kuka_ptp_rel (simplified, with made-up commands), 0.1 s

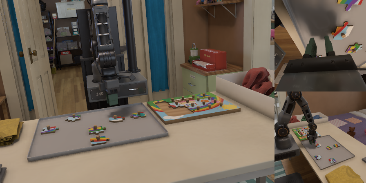R joints 1 17 141 1 21 -102, 360 -3 67, -1 1 -100, 98 18 -1, 27. Torso joints 485. Base. Camera 1554 -85 424, -95 16 -26, 19 98 -9

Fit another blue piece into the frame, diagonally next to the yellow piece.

PTP_REL {A1 4.62, A2 0.15, A3 -0.23, A4 0.11, A5 0.02, A6 -7.67}
